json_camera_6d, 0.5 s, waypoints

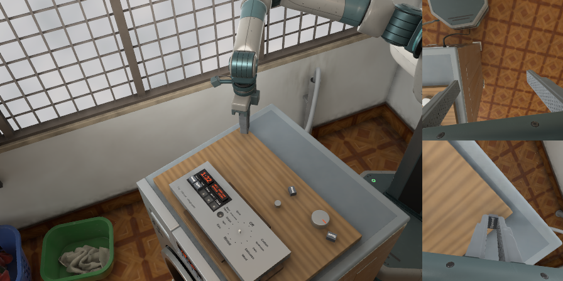R 110 -44 1325, 8 65 76, 28 -74 60, 17. L 583 158 833, 8 64 76, 65 55 -53, 128. Camera 1049, -8 -64 -76
{"right": {"position": [0.110, -0.044, 1.325], "rotation": [-0.956, -0.169, 0.241, 0.284, -0.744, 0.605], "gripper": 0.017}, "left": {"position": [0.583, 0.158, 0.833], "rotation": [0.759, -0.534, 0.371, 0.646, 0.548, -0.532], "gripper": 0.128}}

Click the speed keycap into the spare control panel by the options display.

{"right": {"position": [0.087, -0.030, 1.269], "rotation": [-0.986, 0.165, -0.036, -0.148, -0.745, 0.650], "gripper": 0.000}, "left": {"position": [0.583, 0.158, 0.833], "rotation": [0.760, -0.533, 0.372, 0.646, 0.548, -0.532], "gripper": 0.128}}
